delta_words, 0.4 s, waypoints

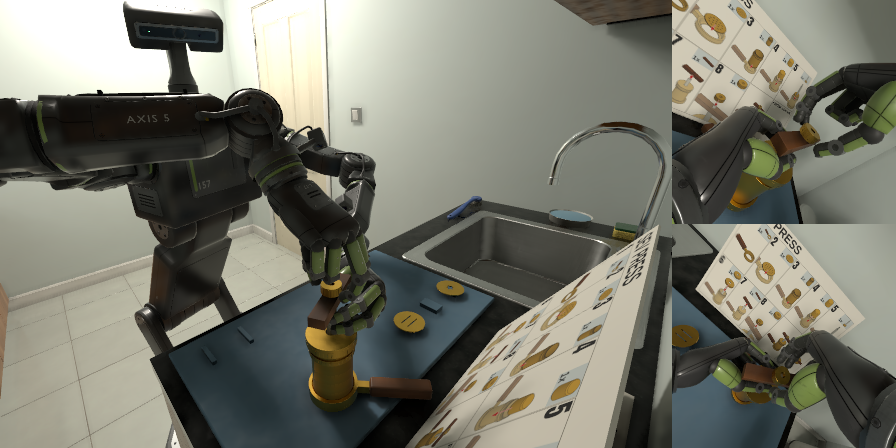R -11 222 346, -1 100 0, 81 1 -59, 37, tips 15 21 124, 24 72 125, 6 73 125, -10 41 63, -21 39 58. L -12 277 342, -58 14 -80, -81 1 59, 5, tips 16 -35 124, 25 -54 125, 7 -55 125, -11 -43 56, -22 -41 51. Base. Camera 420, -1 37 93, 100 3 0

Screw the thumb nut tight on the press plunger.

R up 1 near 2 ccw 33 tipright 1 open 1t500500500i500500500m500500500r500500503l500500501 L left 1 tipaway 0 close 5t500482493i499504498m499511494r500500499l501500500 B500500500
